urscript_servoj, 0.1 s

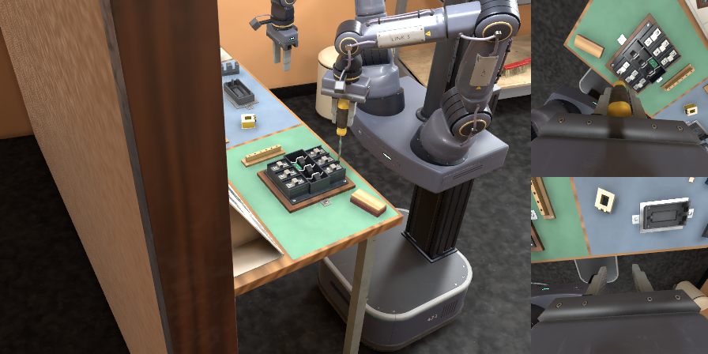R joints -46 -3 -48 114 -23 69 7, 339 -290 1028, 0 0 -100, 0 -100 0, 45. L joints -19 16 12 101 -21 76 77, 382 96 1066, 0 0 -100, 62 -78 0, 29. Torso joints 500. Base. Camera 1146 1092 1915, -36 -67 -64, -88 48 0
servoj([-0.8070, -0.0442, -0.8342, 1.9910, -0.4100, 1.2006, 0.1230]) # right
rq_move(150) # right
servoj([-0.3372, 0.2722, 0.2127, 1.7607, -0.3660, 1.3247, 1.3484]) # left
rq_move(188) # left
set_torso([0.500])
set_base([0.000, 0.000, 0.0000])

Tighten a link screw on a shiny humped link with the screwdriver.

servoj([-0.3574, 0.2744, 0.1886, 1.7573, -0.3586, 1.3234, 1.7893]) # left
rq_move(254) # left
